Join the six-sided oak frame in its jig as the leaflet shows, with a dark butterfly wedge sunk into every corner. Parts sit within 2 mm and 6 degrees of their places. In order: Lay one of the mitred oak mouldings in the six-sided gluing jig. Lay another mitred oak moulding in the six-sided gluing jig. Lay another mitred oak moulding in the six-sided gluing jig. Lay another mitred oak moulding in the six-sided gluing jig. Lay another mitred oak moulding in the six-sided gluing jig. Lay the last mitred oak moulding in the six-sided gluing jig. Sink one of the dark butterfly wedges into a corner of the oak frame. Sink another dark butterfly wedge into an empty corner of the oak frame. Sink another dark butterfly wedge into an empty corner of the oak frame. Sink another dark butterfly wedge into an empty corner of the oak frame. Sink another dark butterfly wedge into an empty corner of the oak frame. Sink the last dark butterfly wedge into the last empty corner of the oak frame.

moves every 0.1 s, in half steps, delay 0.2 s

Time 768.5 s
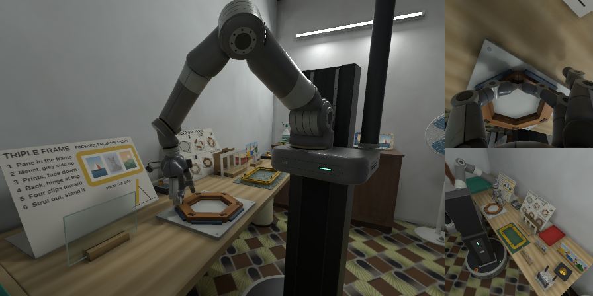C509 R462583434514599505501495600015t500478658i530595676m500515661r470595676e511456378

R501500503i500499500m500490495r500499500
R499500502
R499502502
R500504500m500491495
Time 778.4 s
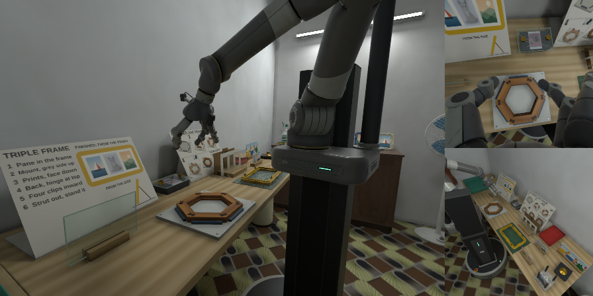C509 R469529441463586534563496577080t500447676i530625657m500551678r470623659e570435364

hold
hold
hold
hold
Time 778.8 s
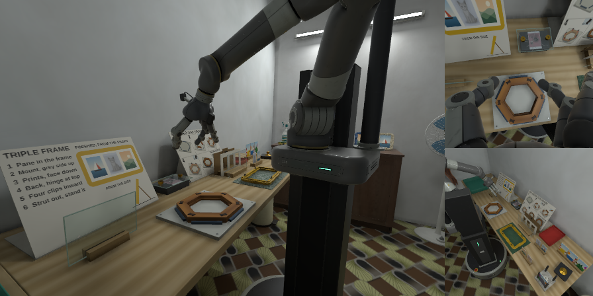C509 R469529441463586534563496577080t500447676i530625657m500551678r470623659e570435364

hold
hold
hold
hold
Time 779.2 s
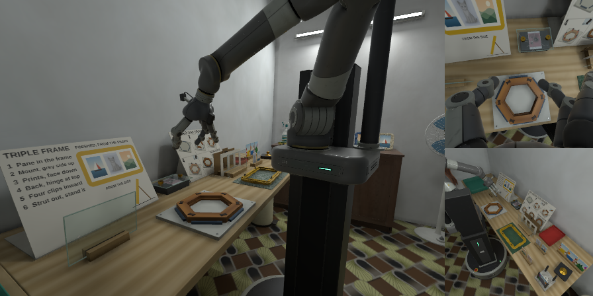C509 R469529441463586534563496577080t500447676i530625657m500551678r470623659e570435364

done
